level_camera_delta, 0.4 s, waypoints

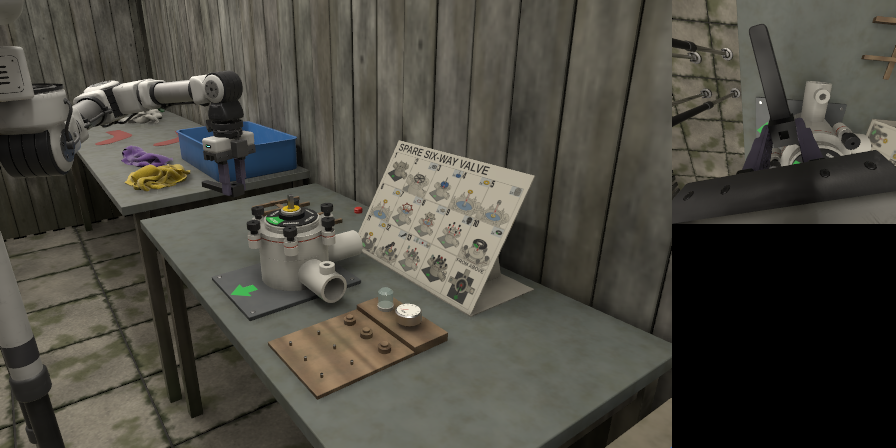R -245 341 1118, 0 100 0, 64 0 77, 31. Base. Camera 1310, -1 37 93, 100 3 0

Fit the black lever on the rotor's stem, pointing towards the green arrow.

R573462453500398501489 B500500500
